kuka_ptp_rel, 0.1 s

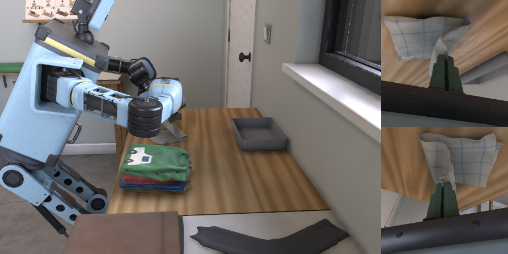R joints 109 47 -84 122 -94 57 -41, 447 -65 89, 10 57 -81, -89 -31 -34, 2. L joints 100 30 -79 134 -133 85 24, 423 16 85, 45 -36 -82, 88 32 34, 3. Torso joints 363. Base. Camera 268 -1474 602, 17 92 -36, 98 -18 0

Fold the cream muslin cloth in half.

R: PTP_REL {A1 -0.13, A2 0.22, A3 0.02, A4 0.19, A5 0.23, A6 -0.03, A7 -0.54}
R: GRIP(0.0)
L: PTP_REL {A1 -0.09, A2 -0.42, A3 -0.18, A4 0.35, A5 -0.43, A6 0.70, A7 0.94}
L: GRIP(5.1)
